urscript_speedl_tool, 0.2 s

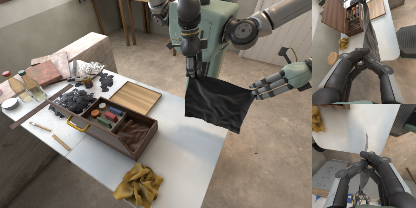R 131 421 541, 15 97 -20, 35 14 92, 0, tips 0 -4 144, 23 0 145, 0 12 149, -23 0 145. L 336 419 424, -73 68 9, 53 48 70, 0, tips 0 6 145, 23 5 144, 0 -8 149, -23 5 144. Base. Camera 729, -3 74 67, 100 4 0

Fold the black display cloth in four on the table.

speedl(in_tool([0.005, 0.024, 0.036, 0.00, 0.00, 0.00]), a=5) # right
rq_move(254) # right
set_thumb([0.000, 0.000, 0.000]) # right
set_index([0.000, 0.000, 0.000]) # right
set_middle([0.000, 0.000, 0.000]) # right
set_ring([0.000, 0.000, 0.000]) # right
speedl(in_tool([-0.017, 0.037, 0.026, 0.00, 0.00, 0.00]), a=5) # left
rq_move(255) # left
set_thumb([0.000, 0.000, 0.000]) # left
set_index([0.000, 0.000, 0.000]) # left
set_middle([0.000, 0.000, 0.000]) # left
set_ring([0.000, 0.000, 0.000]) # left
set_base([0.000, 0.000, 0.00])
